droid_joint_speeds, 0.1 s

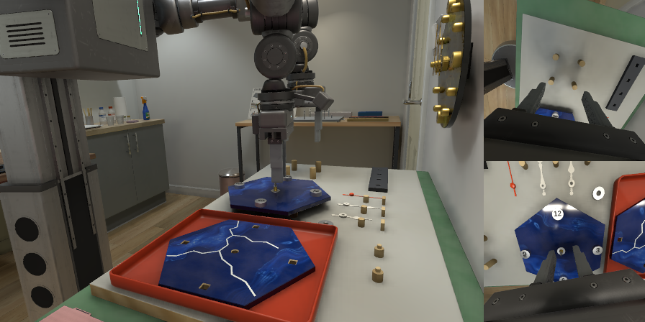R joints 96 12 -123 104 -58 -2 7, 470 -115 80, 0 0 -100, -12 -99 0, 33. L joints 95 9 -114 92 -67 4 65, 521 87 119, 0 0 -100, 96 -29 0, 70. Torso joints 835. Base. Camera 489 -671 234, -15 96 -22, 99 15 -5

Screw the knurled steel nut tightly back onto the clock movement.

[0.12, 0.14, -0.23, -0.15, 0.20, 0.16, -1.78, 0.70, 0.00, 0.01, 0.00, 0.02, 0.00, -0.01, 0.01, 0.36, 0.000, 0.000, 0.000, 0.00]
